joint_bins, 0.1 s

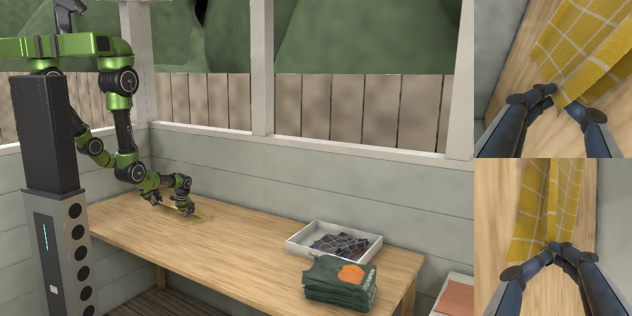R joints 4 -3 77 9 -70 -12, 519 -207 866, 69 17 -70, 71 -3 70, 0, tips 0 -6 146, 12 1 147, -12 4 148. L joints -8 21 37 21 -52 5, 632 107 835, 71 -12 -69, -69 -32 -65, 0, tips 0 8 146, 12 -2 147, -12 -4 148. Torso joints 837. Base. Camera -1069 -1408 1659, 84 48 -25, 49 -87 -2

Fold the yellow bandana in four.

132 128 129 129 127 111 0 128 128 128 128 128 128 128 128 128 128 128 128 128 128 128 0 128 128 128 128 128 128 128 128 128 128 128 128 128
